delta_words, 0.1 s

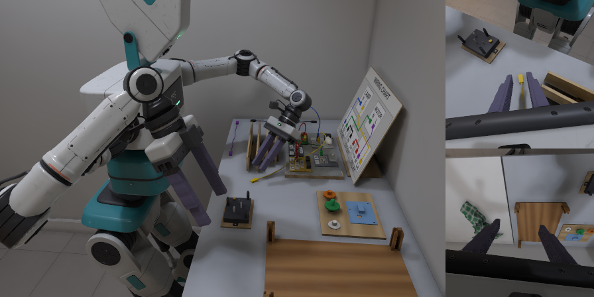R -42 422 567, 41 90 -13, 31 0 95, 89. L 97 637 1065, -57 75 -33, -50 0 87, 32. Base. Camera 699, -2 47 88, 100 5 0

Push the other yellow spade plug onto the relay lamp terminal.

R right 0 L left 4 down 7 near 2 tipaway 0 close 8 B500500500
